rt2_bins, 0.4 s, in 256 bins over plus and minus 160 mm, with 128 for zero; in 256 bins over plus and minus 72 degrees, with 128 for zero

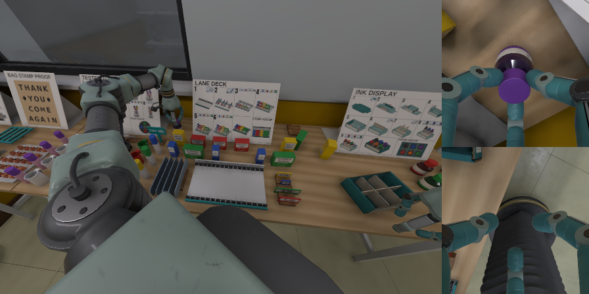R 483 -251 989, 0 0 -100, -90 -44 0, 40, tips 0 -28 147, 24 14 146, -24 14 147. L 434 660 912, 0 0 -100, -40 92 0, 27, tips 0 21 146, 20 -11 146, -18 -10 147. Base. Head 39 47. Camera 87 53 1408, 52 43 -73, 64 -77 0

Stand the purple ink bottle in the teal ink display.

0 128 128 128 128 128 128 184 128 128 128 128 128 128 128 128 128 128 127 189 128 128 127 235 128 126 127 126 129 127 130 129 127 128 128 128 128 128
